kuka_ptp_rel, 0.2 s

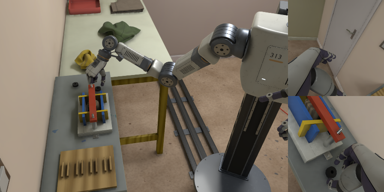R joints -13 36 88 83 45 -93 -46, 155 -766 27, 0 0 -100, 89 -45 0, 23, tips 15 20 124, 15 73 125, 6 44 74, -10 40 66, -21 39 59. L joints 95 25 -70 138 45 -97 148, 434 -48 358, 36 -75 -56, -91 -42 -3, 96, tips 15 12 123, 21 -106 124, 4 -106 125, -13 -107 122, -28 -104 102. Torso joints 698. Base. Camera 999 -171 811, -71 -29 -64, -38 92 1

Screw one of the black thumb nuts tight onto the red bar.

R: PTP_REL {A1 0.05, A2 -0.27, A3 -0.21, A4 -0.60, A5 -0.04, A6 0.74, A7 -0.49}
R: GRIP(23.7)
